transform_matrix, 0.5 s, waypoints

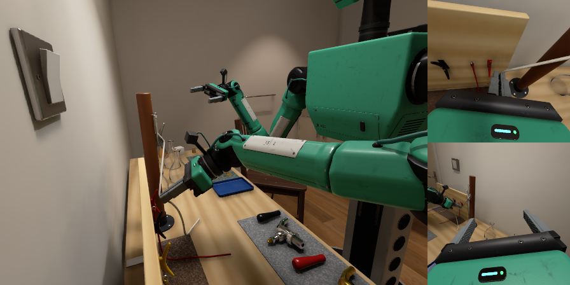R 474 -433 365, 89 45 -7, 44 -82 36, 110. L 711 8 151, 82 -19 -53, -23 -97 0, 3. Camera 751 507 420, -31 -91 -27, -94 34 -4
right matrix: -0.104 0.440 0.892 0.474 0.355 -0.821 0.447 -0.433 0.929 0.363 -0.071 0.365; gripper: 0.110
left matrix: 0.520 -0.230 0.823 0.711 -0.122 -0.973 -0.195 0.008 0.846 0.001 -0.534 0.151; gripper: 0.003

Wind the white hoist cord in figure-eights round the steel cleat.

right matrix: -0.105 0.440 0.892 0.474 0.356 -0.821 0.446 -0.433 0.929 0.364 -0.071 0.364
left matrix: 0.535 -0.231 0.813 0.719 -0.125 -0.973 -0.194 -0.048 0.835 0.002 -0.550 0.119; gripper: 0.002
